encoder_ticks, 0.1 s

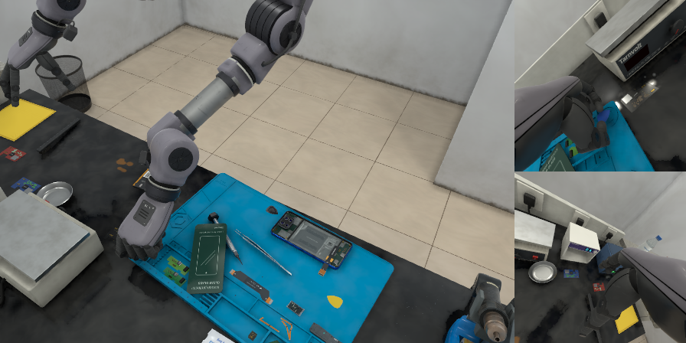R joints 19 -11 87 160 70 -167, 592 -101 199, 0 -2 -100, 98 -22 1, 96, tips 15 -12 123, 26 105 124, 5 106 125, -16 106 122, -40 102 103. L joints 22 -2 44 -20 -31 28, 579 278 15, 0 0 -100, -97 -24 0, 8, tips 15 -29 108, 22 -60 110, 5 -43 71, -11 -40 63, -27 -37 57. Torso joints 634. Base. Camera 696 785 694, -45 -56 -70, -78 63 0
2262,1928,3040,3872,2842,149,96,15,-12,123,26,105,124,5,106,125,-16,106,122,-40,102,103,2294,2031,2546,1825,1701,2361,8,15,-29,108,22,-60,110,5,-43,71,-11,-40,63,-27,-37,57,634,0,0,2048

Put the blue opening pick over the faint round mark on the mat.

2263,1928,3039,3873,2842,150,96,15,-12,123,26,105,124,5,106,125,-16,106,122,-40,102,103,2315,2030,2475,1770,1743,2432,6,16,-31,108,22,-58,109,5,-43,72,-11,-40,64,-27,-37,57,634,0,0,2048
